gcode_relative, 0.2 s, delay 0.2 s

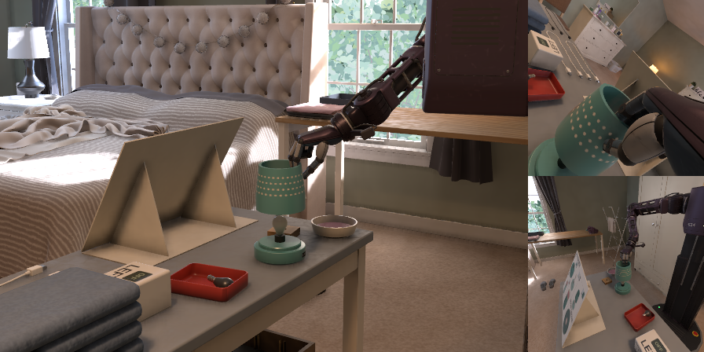R 405 -242 187, 30 13 -95, 87 37 33, 1, tips 12 32 104, 20 46 105, 5 46 105, -9 36 47, -18 35 43. Base. Camera -31 1165 516, 34 -91 -22, -94 -35 -1

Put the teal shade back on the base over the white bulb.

G91 G1 X-1.9 Y-2.4 Z-15.1 A1.0 B-1.2 C0.0 S0.0
